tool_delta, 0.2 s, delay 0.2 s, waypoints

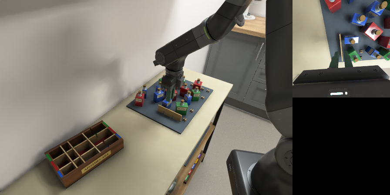R 126 520 684, 0 100 0, 58 0 82, 16. Base. Camera 638, 2 61 79, 100 -4 0

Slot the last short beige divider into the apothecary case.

R497500510500500500500 B500500500
